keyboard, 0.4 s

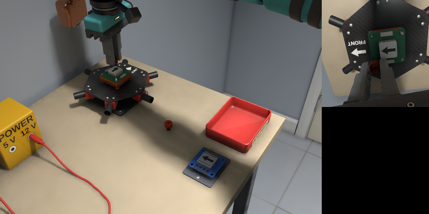R -123 431 708, 0 100 0, -50 0 -87, 16. Camera 1329, -2 64 77, 100 2 0

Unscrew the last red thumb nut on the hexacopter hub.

> s1 q47 x16
